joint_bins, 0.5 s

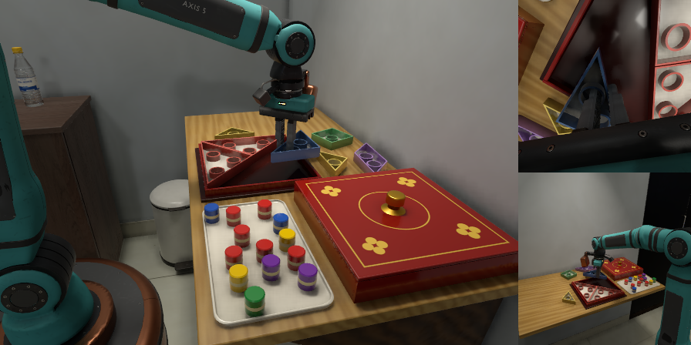R joints -11 0 110 0 70 -45, 625 112 68, 0 1 -100, -83 56 0, 13. Camera 499 -579 366, 8 88 -46, 100 -10 0

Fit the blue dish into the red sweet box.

137 124 134 129 125 128 18
